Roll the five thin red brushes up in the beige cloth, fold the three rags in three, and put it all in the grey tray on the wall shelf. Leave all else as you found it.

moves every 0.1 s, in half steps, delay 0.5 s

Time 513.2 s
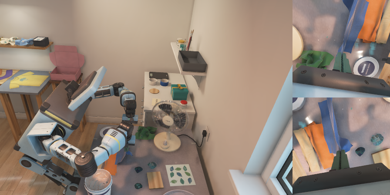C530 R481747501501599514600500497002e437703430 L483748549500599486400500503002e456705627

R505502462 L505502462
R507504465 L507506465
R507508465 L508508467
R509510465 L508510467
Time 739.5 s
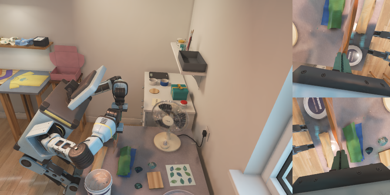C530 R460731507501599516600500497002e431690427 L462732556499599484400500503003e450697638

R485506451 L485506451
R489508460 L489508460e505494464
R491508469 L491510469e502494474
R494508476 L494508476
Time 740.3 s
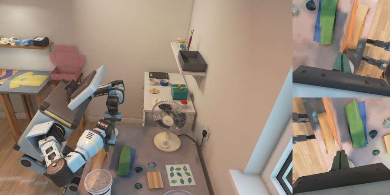C530 R453734483501599516600500497002e413697410 L455735533499599484400500504003e456694617

hold
hold
hold
hold
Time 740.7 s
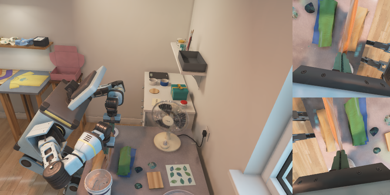C530 R452734481501599515600500497002e411698409 L454735531499599484400500503003e456694615

R513514499 L512516501
R525530498 L525530500
R532534497 L533534498
R533530498 L535530498
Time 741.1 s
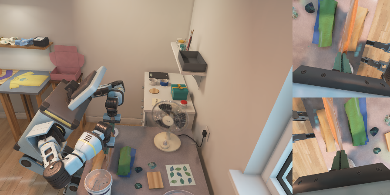C530 R452734481501599515600500497002e411698409 L454735531499599484400500504003e456694615

R535524498e515504508 L533524498
R537520499e516498510 L535518498
R539514499 L539514499
R539510499 L541512500
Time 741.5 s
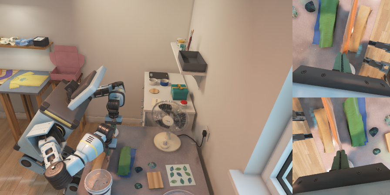C530 R457739481500599515600500497002e413700410 L459740531499599484400499504003e456697615

R542508498 L542508498
R542506498 L542506498
R542504498 L542504498
R542504498 L541504500
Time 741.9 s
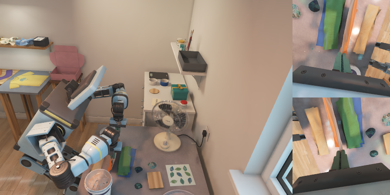C530 R465743481500599516600500497002e417700412 L467744531499599484400499504003e457700615

R538504497 L537502499
R535502498 L535502498
R531502499 L529502499
R525502500 L525502500
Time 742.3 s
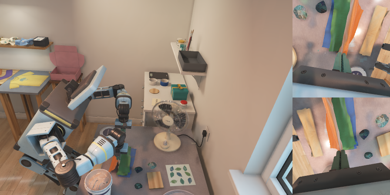C530 R474745480500599516600500497002e422701415 L476746530499599484400499503003e457702612

R521502499 L523502499
R519500498 L519500498
R513500499 L511500499
hold
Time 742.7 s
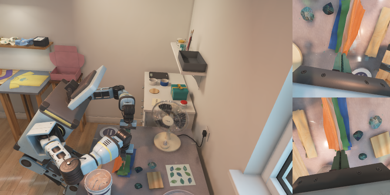C530 R481745480500599516600500497002e426701419 L483746530499599484400499504003e458702610

hold
L500500500
hold
hold
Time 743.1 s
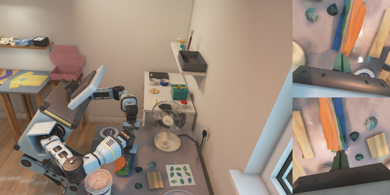C530 R485746480500599516600500497002e428701421 L487747530499599484400499504003e458703608

hold
hold
hold
hold
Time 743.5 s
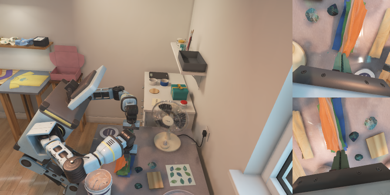C530 R485746480501599516600500497002e428701420 L487747530499599484400500504003e458703608

hold
hold
hold
hold
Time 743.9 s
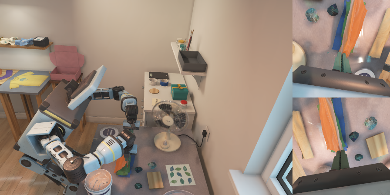C530 R485746480501599516600500497002e428701420 L487747530499599484400500503003e458703608

hold
hold
hold
R508494500
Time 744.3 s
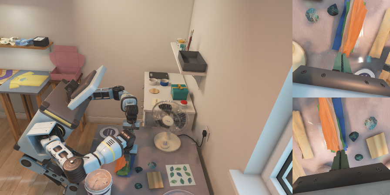C530 R485746480501599516600500497002e428701420 L487747530499599484400500503003e458703608

R517490498 L500502498
R519490497 L502504499
R519494497e508490510 L505506497
R517500498 L507508498
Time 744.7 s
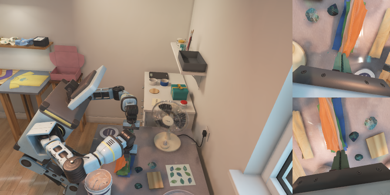C530 R485746480501599516600500497002e428701420 L487747530499599484400500503003e458703608

R517506498 L511512499
R515512498 L515516499
R515516499 L516516500
R512520501 L515516499
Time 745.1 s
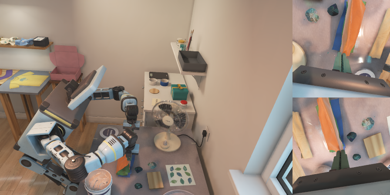C530 R489744479500599516600500497002e429700422 L488747529499599484400499503003e458703608

R510520500 L515516499
R511518499 L515516499
R509518498 L515516499
R506512499 L508510500
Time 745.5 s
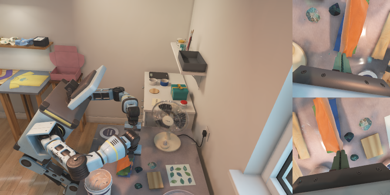C530 R492746479500599516600500497002e431701424 L491750529499599484400499504003e458705607

R502504500
L500498500500500498500
hold
L500500500
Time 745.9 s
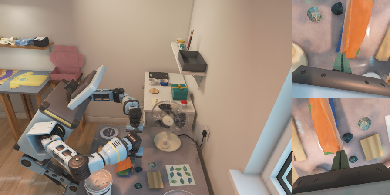C530 R494750479500599516600500497002e432703425 L494754529499599484400499503003e458707605

hold
hold
hold
R504496499 L502496500
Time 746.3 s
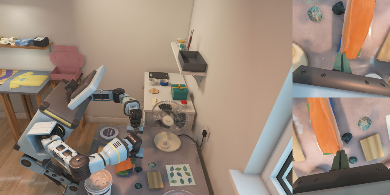C530 R495751479501599516600500497002e432703425 L494754529500599484400500503003e458707605

R510492500 L504494499
R512490501 L506492499
R513490499 L506492499
R513496499 L508494500
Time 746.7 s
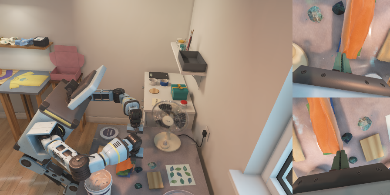C530 R495751479500599516600500497002e432703425 L494754529500599484400500503003e458707605

R511502499 L508500500
R502508500499500498500 L504506499500500498500
R494510501499500494500 L498510500499500494500
R489512501500500492500 L496510501499500494500
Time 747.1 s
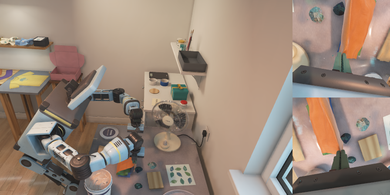C530 R497749479500599516600500497002e434702427 L495753529500599484400500503003e458706604

R489512501499500494500 L496510501499500494500
R494508501
R498502500500500498500
L500500500
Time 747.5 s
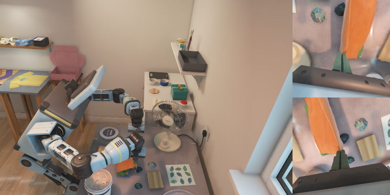C530 R498750479502599515600498497002e433703426 L496753529502599484400502504003e458706604

L500500500
hold
hold
hold
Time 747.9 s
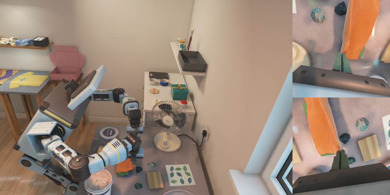C530 R496752479506599515600495497002e432703424 L495755529504599484400505504003e458707606

hold
hold
hold
hold
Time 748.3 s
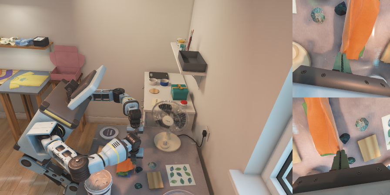C530 R496751479506599515600495497002e432703424 L496755529504599484400505504003e458707606

hold
hold
R496508499499500496500 L500506500501500496500
R492514500500500492500 L498510500500500492500
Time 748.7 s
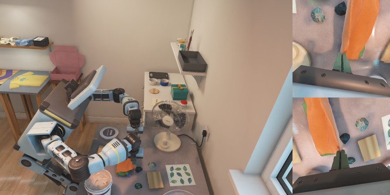C530 R496751479506599515600495497002e432703424 L495755529504599484400505504003e458707606

R490518500500500492500 L498512501499500489500
R489516501500500492500 L496512501499500489500
R487514501499500489500 L492512500500500490500
R484510500499500487500 L488510499501500488500
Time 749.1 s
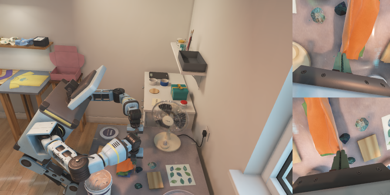C530 R496752479507599515600493497002e431704424 L496755529505599484400506504003e458707606

R482508500501500486500 L487508501499500485500
R481508502501500486500 L485508501499500485500
R481508502499500485500 L485508501499500487500
R482510500499500487500e478498482 L485508501499500487500
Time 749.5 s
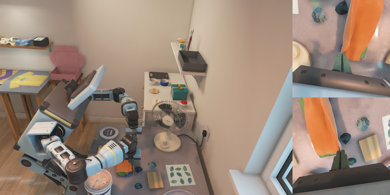C530 R494755479514598515599486497002e428705420 L494758529513598484401513503003e458707609

R484510500499500487500 L485508501499500487500e499496512
R483510502501500488500 L484510500501500488500e499490506
R483510502501500488500 L485508501501500488500
R484512500499500487500 L485510501499500487500
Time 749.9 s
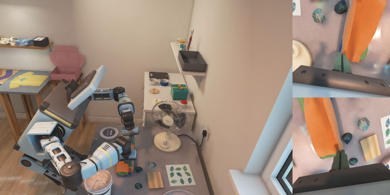C530 R490757479524596515597476497002e423707416 L491760529523596484403524503003e458707612

R484512500499500489500 L485510501499500489500
R483512502500500490500 L485510501499500489500
R483512502500500490500 L487512501499500489500
R484512500499500489500 L487512501500500490500
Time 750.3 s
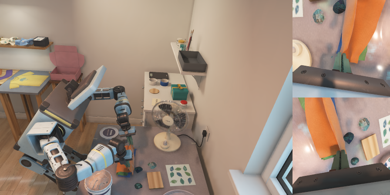C530 R486759479533593515594467497002e418707412 L488762529532593484406533503003e458706614

R484514500499500489500 L487510501500500490500
R484514500501500488500 L485510501501500488500
R484510500500500490500 L487510501499500489500
R485508501500500490500 L490508500499500489500
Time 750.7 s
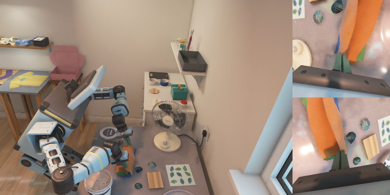C530 R482762480540590514591460497002e415709410 L485764529539590483409540503003e458706615

R487510501500500492500 L492508500500500490500
R485510501500500492500 L490508500500500492500
R485510501499500489500 L490508500500500492500
R485510501499500489500 L489508501500500490500
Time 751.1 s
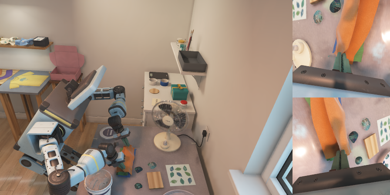C530 R479765480548587514588452497002e411711407 L482766529547587483412548503003e458707615

R485508501500498492500 L489508501500500492500
R485508501499500494500 L489506501500500492500
R485508501499500494500 L490506500500500492500
R485506502499500494500 L488506499499500494500
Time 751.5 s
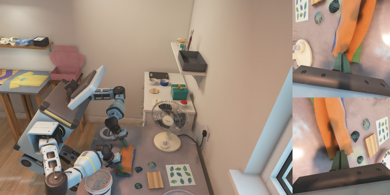C530 R476767480554583513584446497002e408713406 L480768530552583482416553503003e458708614

R491504502501500496500 L492504500
R496502499500500498500
hold
R500500500
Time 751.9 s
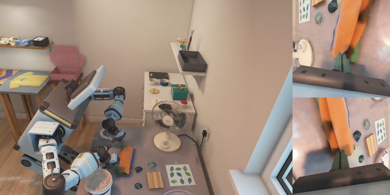C530 R473769480558580513581441497002e405715405 L478769530558580482419559503003e458709613

hold
hold
hold
R502498500500500500524 L502500500500500500523
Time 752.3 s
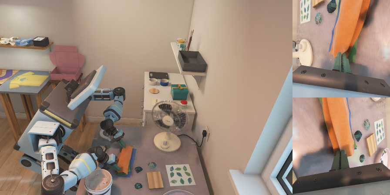C530 R472769480560579513580440497002e404715404 L477770530559579482420560502003e458709613

L502498500
R502498500
R500496500 L500496500
R496492499 L498494500
R494490499 L494488501
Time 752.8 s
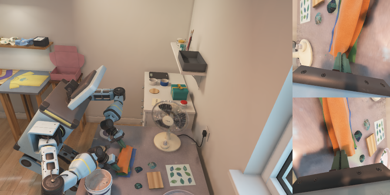C530 R472769480560579513580440497011e404715404 L477770530558579482420560502013e458709613

R492488500 L492486500
R491486502 L492486500
R491486502 L492488500
R492486500 L489486501
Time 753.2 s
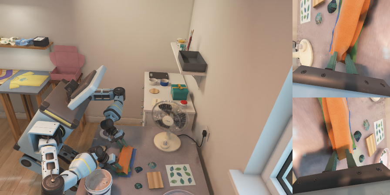C530 R472768480560579513580440497026e404715404 L477769530558579482420560502026e458709613

R488480499501500504500 L487480501501500502500e500482502
R484474500500500508500 L484474500501500506500e498478500
R481472502500500508500 L482472500500500510500e498480501
R483470502500500510500e499478498 L481470502500500510500
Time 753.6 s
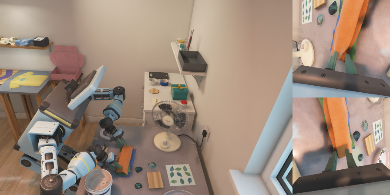C530 R470765480560579513580440497026e403714404 L475766530558579482420560502026e458707613

R485466501501500515500 L481468502501500515500
R488462499502500519500 L482464500502500519500
R488462499501500521500 L481462502501500521500
R489462501501500521500 L481464502501500521500
